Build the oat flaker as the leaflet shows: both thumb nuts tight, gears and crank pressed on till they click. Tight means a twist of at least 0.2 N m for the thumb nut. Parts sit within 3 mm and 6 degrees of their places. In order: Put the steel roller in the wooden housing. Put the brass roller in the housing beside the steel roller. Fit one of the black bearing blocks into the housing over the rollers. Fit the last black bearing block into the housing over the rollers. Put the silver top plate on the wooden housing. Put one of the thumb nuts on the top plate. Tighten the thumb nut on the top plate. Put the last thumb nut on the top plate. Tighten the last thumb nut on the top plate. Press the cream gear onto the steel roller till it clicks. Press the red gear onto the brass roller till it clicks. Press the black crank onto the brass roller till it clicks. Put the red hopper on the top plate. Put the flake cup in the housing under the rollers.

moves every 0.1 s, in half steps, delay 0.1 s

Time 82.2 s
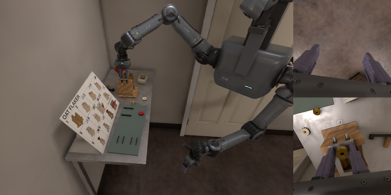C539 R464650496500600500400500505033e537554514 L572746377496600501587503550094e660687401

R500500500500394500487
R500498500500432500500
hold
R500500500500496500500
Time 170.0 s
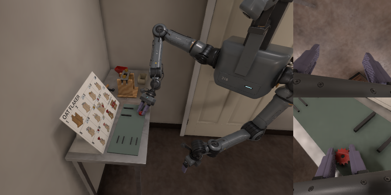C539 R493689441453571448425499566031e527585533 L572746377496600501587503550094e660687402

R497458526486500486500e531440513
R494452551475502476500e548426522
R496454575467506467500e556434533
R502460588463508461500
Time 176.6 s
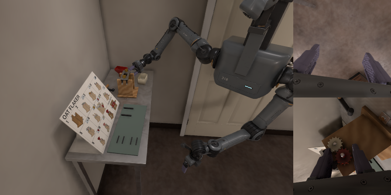C539 R469664526431531435543590497044e561581565 L572746377496600501587503550094e660687401

R514496539
R510496536
R508496526
R504498512
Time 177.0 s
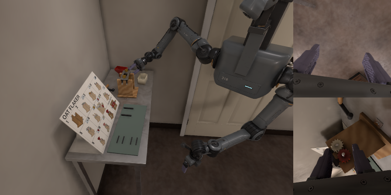C539 R471663534431531435543590497044e563581566 L572746377496600501587503550094e660687401

hold
hold
R501500504 B500500501
R506500513500502500500 B500500504
R511500523500504500500 B500500508
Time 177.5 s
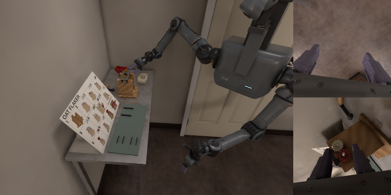C539 R472663535431531435543590497044e563581566 L572746377496600501587503550094e660687401

R512500530500506500500 B500500513
R516500538499506502500 B500500516
R520500544497508501500 B500499518
R523500549500508500500 B500499519
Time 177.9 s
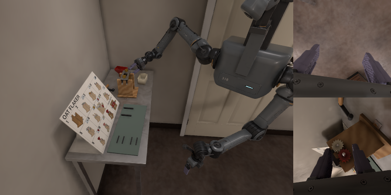C539 R472663535431531435543590497044e562581564 L575746374495600501585503553094e662687402

R523500549500508500500 B500500520
R522500546500508500500 B500500520
R519500541500506500500 B500500518
R516500538500506500500 B500500515
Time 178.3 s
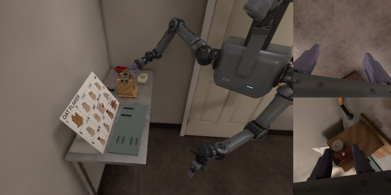C539 R472663535431530435543590496044e560581561 L580746370495600501581503558094e665687403

R512500530 B500500512
R508500518500502500500 B500499508
R504500508500502500500
hold
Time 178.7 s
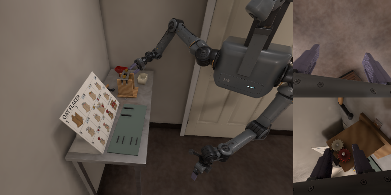C539 R472663534431530434543590497044e558581559 L584746367495600501579503561094e667687403

hold
hold
hold
hold
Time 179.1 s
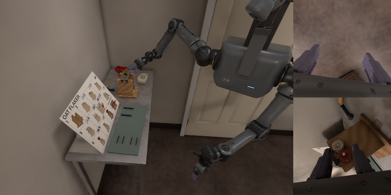C539 R472663535431530435543590496044e558581559 L583746367495600501579503561094e667687403

R486500503507500492494
R470500506514498484500
R450500508522498474500
R433500508530500464500
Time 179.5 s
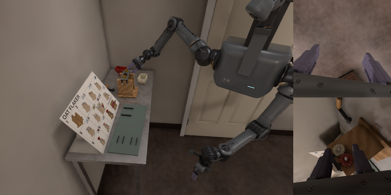C539 R467663536434541437550586503044e556578557 L584746367495600501579503561094e667687403

R423500508535502457500
R420500505538506454500
R423500495536514454500
R427502484533520455500
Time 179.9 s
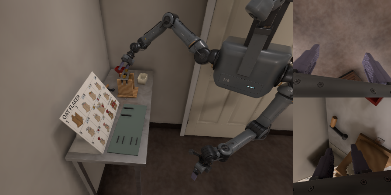C539 R450663537452574454576562521038e545568544 L583746367495600501579503561094e667687403

R436508472529526455500
R448514462526534456500
R461524454523540460500
R474532450520542463500
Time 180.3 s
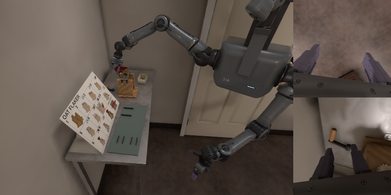C539 R437665530474594480595529512038e530568526 L583746367495600500579503561094e667687403

R491540448517546466500
R501544449513548469500
R508548456510542474500
R509546465506534479500
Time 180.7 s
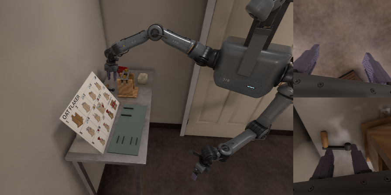C539 R436674519495600496598504479038e519577510 L583746367495600500579503561094e667687403

R506538479505520487500
R503528491502508494500
R501518498
R500510500
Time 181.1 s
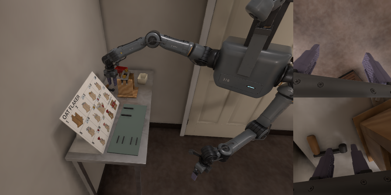C539 R437681515504600499594496466038e514586503 L583746367495600501579503561094e667687403

R500504500500500500500
hold
hold
R500510500
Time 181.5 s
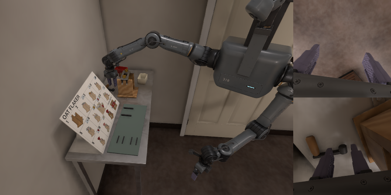C539 R437682515504600499594496466038e514587504 L583746367495600501579503561094e667687403

R500522500
R502536501
R502542501
R502536501
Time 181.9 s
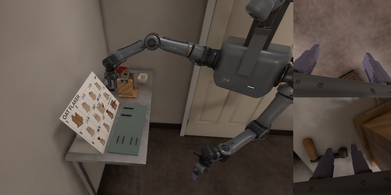C539 R437688515504600499594496466038e514590504 L583746367495600501579503561094e667687403

R500526500499500502500
R500514500
hold
hold
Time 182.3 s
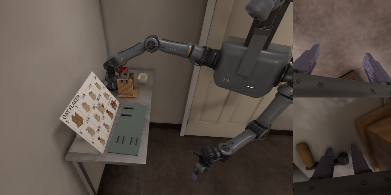C539 R437693515503600498594496466038e513593504 L583746367495600501579503561094e667687403

R500500500500500500471
hold
hold
hold
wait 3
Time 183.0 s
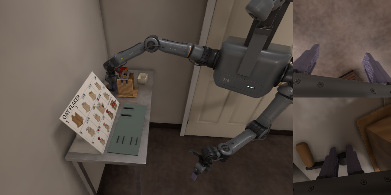C539 R437693515503600498594496466021e513593504 L583746367495600501579503561094e667687403

hold
R499486502
R497468503502500501500
R493448508502498505500
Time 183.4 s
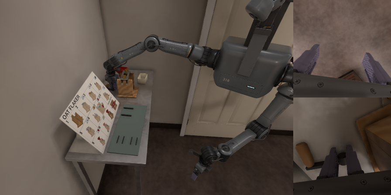C539 R437691516503600499594497466021e513593504 L584746367495600501579503561094e667687403

R489432517501494509500
R483416530502492513500
R481410540505490517500e524436511
R490410545506488519500
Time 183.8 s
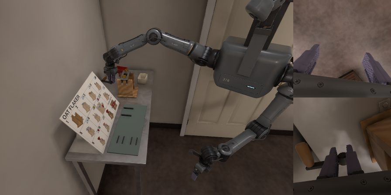C539 R434675520495600500595505471021e516582506 L583746367495600501579503561094e667687403

R508416548504486523500
R541442547504486523500
R571470545505488521500
R589494537506490519500e574422531
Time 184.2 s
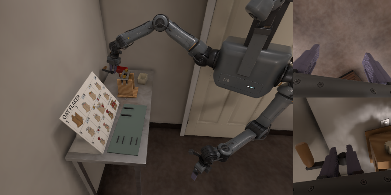C539 R439660531478597502596522481021e526564512 L583746367495600501579503561094e667687403

R594510528505490517500e566436522
R594520522502490513500e558452521
R587520517502492511500
R574516512503494510500
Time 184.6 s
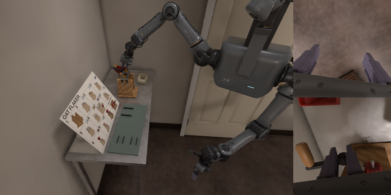C539 R460662537465594503593535489021e542549519 L583746367495600501579503561094e667687403

R556512505501496509500
R535508498501496504500
R518506492
R507502488
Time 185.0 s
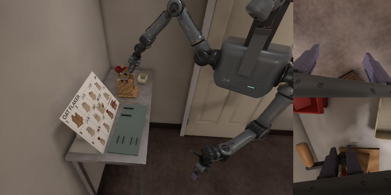C539 R471664538460592503591540492021e549545521 L584746367495600501579503561094e667687403

R502500490499500502500
hold
hold
R498500499
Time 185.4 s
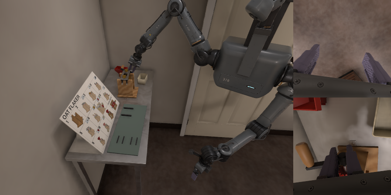C539 R471665536460591503591540492021e549544521 L583746367495600501579503561094e667687403

hold
hold
R498500493
R498500487503498499500
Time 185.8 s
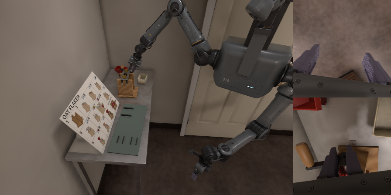C539 R471665536460591503591541492021e549544521 L583746367495600501579503561094e667687403

R500500483
R498500482500500500500
R498500482
R500500483
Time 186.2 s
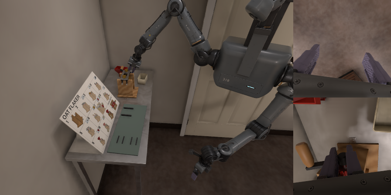C539 R471664533460592504591540493021e549544519 L583746367495600501579503561094e667687403

R498502487
hold
hold
hold
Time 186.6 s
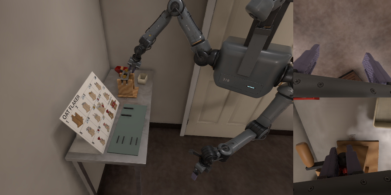C539 R470664530460592503591540493021e549544519 L583746367495600501579503561094e667687403

R501500492
R500502483
R498502476
R497502467e501500503
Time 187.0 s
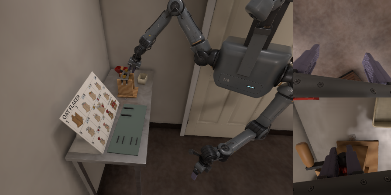C539 R470664530460592504591540493021e549544518 L583746368495600501579503561094e667687403

R495502460e503502510
R495502456e503504514
R495502456
R496502458
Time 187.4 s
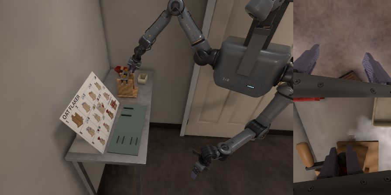C539 R471664530461592508591540492021e549544519 L583746369495600501579503561094e667687403

R496502469e509508527
R497502480e515512542
R498502493e513510535
R497502501
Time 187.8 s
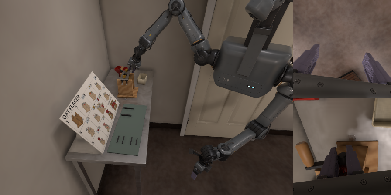C539 R471664530460592506591540493021e550545523 L584746368495600501579503561094e667687403

R499502502
hold
hold
hold
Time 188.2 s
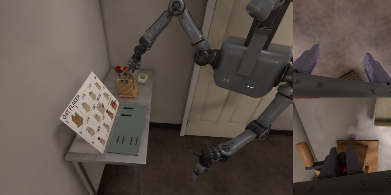C539 R470664530460592503591540493021e551545525 L583746367495600501579503561094e667687403

R499502502
hold
hold
R500500500
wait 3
R501500503500500500513
hold
hold
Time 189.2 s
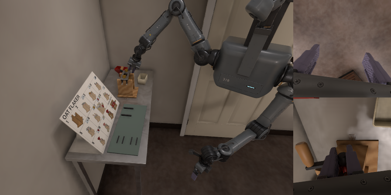C539 R470664530460592503591540493021e551545525 L583746367495600501579503561094e667687403

R500500500
hold
hold
R502498501
R506492502
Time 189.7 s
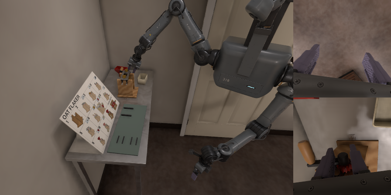C539 R470664530460592503591540493034e551545525 L583746367495600501579503561094e667687403

R508482503
R512472502
R513468500e533486510
R511474500e532494522
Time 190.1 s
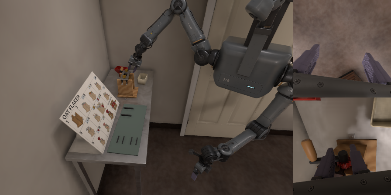C539 R472661530460592503591540493034e555543525 L583746367495600501579503561094e667687403

R509484499e522500521
R504492499
hold
hold
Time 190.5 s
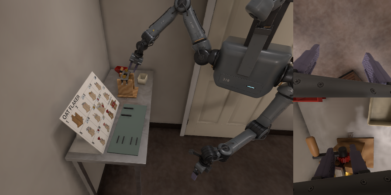C539 R474657530460592503591540493034e560542529 L583746367495600501579503561094e667687403

hold
L500498500
R498502499e495498502 L500494500e500492500
Re490492505 L500484500e500484500
Re485488507 L500476500e500474500
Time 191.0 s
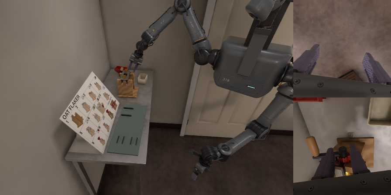C539 R474657530460592503591540493034e559542529 L583745367495600501579503561094e667686403

Re482484508 L500470500e500468500
Re480482508 L500466500e500464500
Re480482508 L500466500e500464500
Re481484506 L500466500e500466500
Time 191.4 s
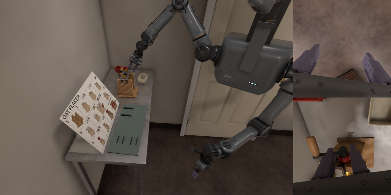C539 R474657530460592503591540493034e555539530 L583739367495600501579503561094e667679403

Re483486506 L500470500e500468500
R502498501e487488506 L500476500e500474500
Re492490504 L500484500e500482500
L500492500
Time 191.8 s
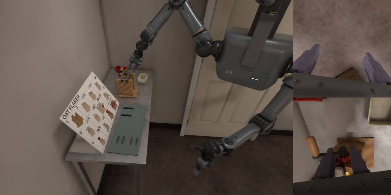C539 R474657530460592503591540493034e552536532 L583732367495600501579503561094e667673403

R500500500
hold
hold
R495502509506492502540
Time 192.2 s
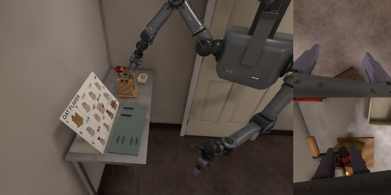C539 R474657530460592503591540493034e551535532 L583731367495600501579503561094e667672403

R488506521512482502500
R479510533519470505500
R474512542527462508500
R471514549533456508500
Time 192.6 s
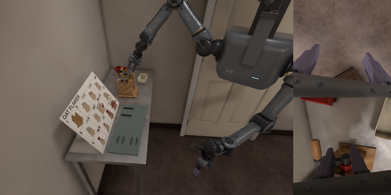C539 R471658536456590506590543513038e549536531 L583731367495600501579503561094e667672403

R470514553535452509500
R470512553536452507500
R471512556536452507500
R473510556538452505500
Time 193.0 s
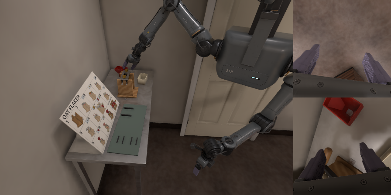C539 R464661547448585512575538555074e544540529 L583731367495600501579503561094e667672403

R474508554540454506500e471520487
R476506553540454506500
R478506554539456504500
R478508549537462503500
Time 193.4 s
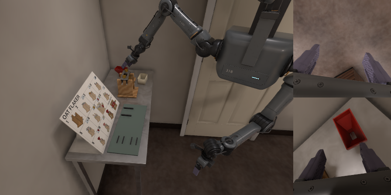C539 R458663559440578517548518586074e537545527 L583731367495600501579503561094e667672403

R479510541531468503500
R482514527520478503500
R484514515510490502500
R488512509
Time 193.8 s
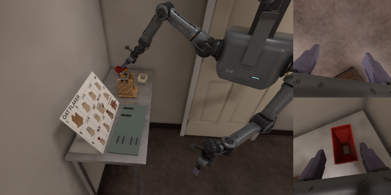C539 R454666567435573519529501596074e533551528 L583731367495600501579503561094e667672403

R492508504
R496504501500500500500
hold
R500500500
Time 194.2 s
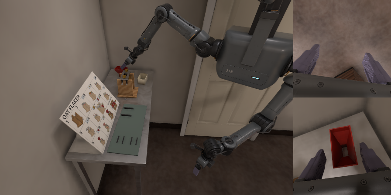C539 R452667568435573519528500596074e532554528 L583731367495600501579503561094e667672403

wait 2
R495508502
R486516503
R478524507
R473528509501500503500
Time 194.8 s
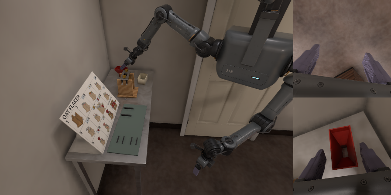C539 R451669568435573519528500596074e531556529 L583731367495600501579503561094e667672403

R476526506
R483520505500500500500
hold
R497502501
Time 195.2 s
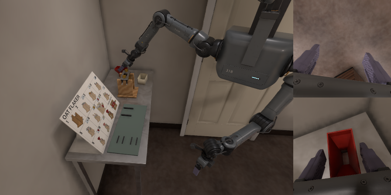C539 R446675570434573519528500596074e529563531 L583731367495600501579503561094e667672403

hold
R500500500500500500479
hold
hold
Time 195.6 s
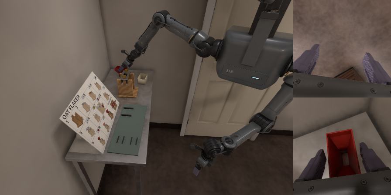C539 R446675570434573519528500596074e528563531 L583731367495600501579503561094e667672403

hold
hold
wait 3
R501486498
R501468496500498500500
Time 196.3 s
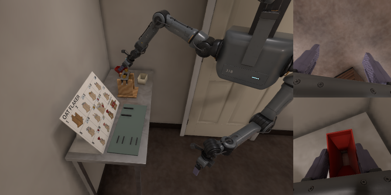C539 R446675570434573519528500596058e528563531 L583731367495600501579503561094e667672403

R500444489500492500500
R502426482500484500500
R504408472500476500500
R507402462500470500500
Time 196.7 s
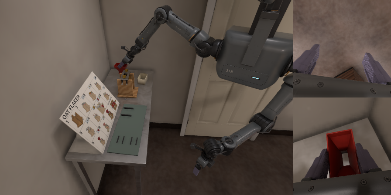C539 R446663568433573515522500597058e531554529 L583731367495600501579503561094e667672403

R509400458500468500500
R508400456500466500500e532444476
R510402450500462500500
R513408441498456499500
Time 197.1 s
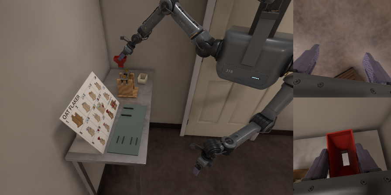C539 R448642559431573500499499600058e539540523 L583731367495600501579503561094e667672403

R516420431498448499500
R519434424500440500500
R522452421500438500500
R522466421498438499500
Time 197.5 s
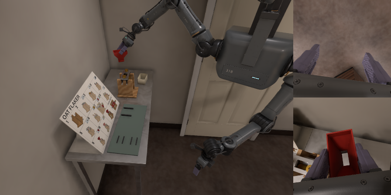C539 R452624544437573474462500592058e546533522 L583731367495600501579503561094e667672403

R523482419498438499500
R525492420500436500500
R526498422500436500500e477528511
R526502422498436499500e473532509
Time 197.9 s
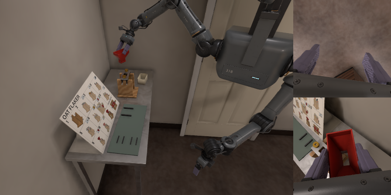C539 R457619527456573448424500565058e545534525 L583731367495600501579503561094e667672403

R525506424498438499500
R526512429498442499500
R522526446498454499500
R515536465500468500500
